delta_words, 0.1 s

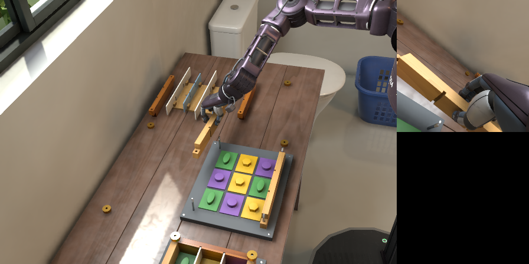R -23 948 1095, -1 100 0, -91 -1 42, 13, tips 12 26 104, 20 51 105, 6 52 105, -8 34 48, -18 34 43. Base. Camera 1076, -5 67 74, 100 7 0

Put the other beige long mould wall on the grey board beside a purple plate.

R left 12 up 4 near 58 tipnear 1 ccw 4 close 13t502516494i498491497m499492497r500500500l500501499 B500500500
